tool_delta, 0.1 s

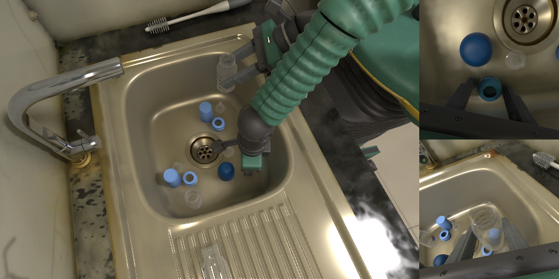R 29 498 384, -77 64 -5, -6 1 100, 47. L 95 689 219, 7 100 2, 6 -3 100, 57. Camera 711, -2 92 39, 100 3 0

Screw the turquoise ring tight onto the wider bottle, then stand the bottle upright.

R500500500500500500493 L500500503500501500500
